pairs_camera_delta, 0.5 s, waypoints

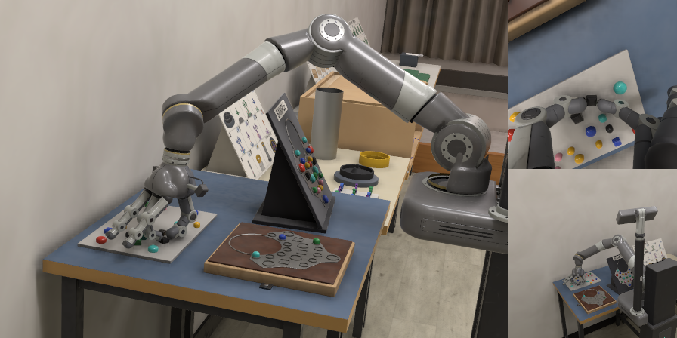R -203 156 1734, -17 97 19, -68 3 -74, 16, tips 0 -21 158, 30 124 157, 0 18 160, -30 125 157. Camera 1525, 8 -95 -29

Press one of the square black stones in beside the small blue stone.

position x=+0 y=+2 z=+1 rotation rx=+0.0 ry=+0.0 rz=+0.1 grip=-16 thumb thumb_x=+0 thumb_y=+5 thumb_z=+0 index index_x=+0 index_y=+0 index_z=+0 middle middle_x=+0 middle_y=-8 middle_z=+0 ring ring_x=+0 ring_y=+0 ring_z=+0
